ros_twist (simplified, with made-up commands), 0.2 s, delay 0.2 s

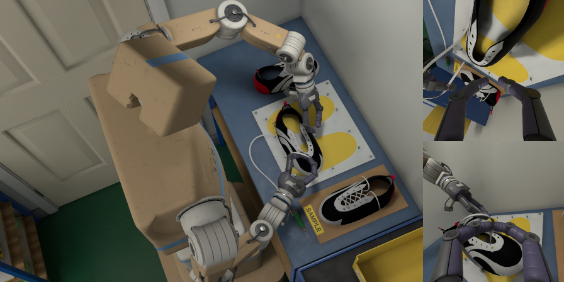R 396 -41 133, 82 57 -5, 50 -75 -44, 0, tips 0 -8 131, 0 5 132. L 464 54 110, 0 -56 -83, 79 50 -35, 16, tips 0 16 146, 0 -16 146. Base. Camera 51 -580 1660, 5 43 -90, 92 -37 -12

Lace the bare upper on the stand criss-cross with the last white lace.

right_twist: {linear: {x: 0.008, y: 0.016, z: -0.028}, angular: {x: -0.12, y: -0.06, z: 0.00}}
right_gripper: {position: 0.000}
right_thumb: {thumb_x: 0.000, thumb_y: 0.000, thumb_z: 0.000}
right_index: {index_x: 0.000, index_y: 0.000, index_z: 0.000}
left_twist: {linear: {x: 0.000, y: 0.000, z: 0.000}, angular: {x: 0.00, y: 0.00, z: 0.00}}
left_gripper: {position: 0.016}
left_thumb: {thumb_x: 0.000, thumb_y: 0.000, thumb_z: 0.000}
left_index: {index_x: 0.000, index_y: 0.000, index_z: 0.000}
cmd_vel: {linear: {x: 0.000, y: 0.000}, angular: {z: 0.00}}
